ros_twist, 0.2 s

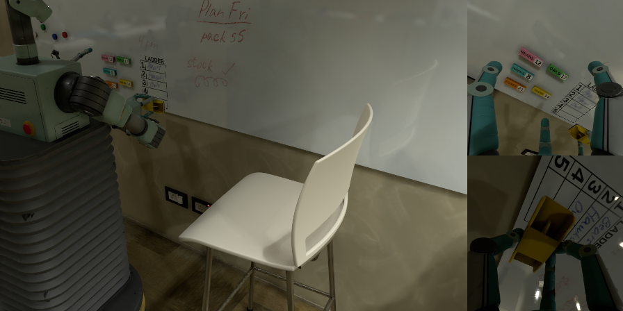R 636 31 846, 99 -16 -3, 2 -2 100, 39, tips 0 -46 147, 9 16 141, -9 16 141. L 598 348 982, 99 -14 0, -6 -43 90, 142, tips 0 82 147, 71 -41 147, -71 -41 147. Base. Camera -886 -1164 1521, 80 41 -44, 46 -89 0

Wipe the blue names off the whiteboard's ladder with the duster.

right_twist: {linear: {x: 0.129, y: 0.065, z: 0.000}, angular: {x: -0.05, y: -0.08, z: 0.05}}
right_gripper: {position: 0.024}
right_thumb: {thumb_x: 0.000, thumb_y: 0.000, thumb_z: 0.000}
right_index: {index_x: 0.000, index_y: 0.000, index_z: 0.000}
right_middle: {middle_x: 0.000, middle_y: 0.000, middle_z: 0.000}
left_twist: {linear: {x: 0.000, y: 0.000, z: 0.000}, angular: {x: 0.00, y: 0.00, z: 0.00}}
left_gripper: {position: 0.142}
left_thumb: {thumb_x: 0.000, thumb_y: 0.000, thumb_z: 0.000}
left_index: {index_x: 0.000, index_y: 0.000, index_z: 0.000}
left_middle: {middle_x: 0.000, middle_y: 0.000, middle_z: 0.000}
cmd_vel: {linear: {x: 0.000, y: 0.000}, angular: {z: 0.00}}
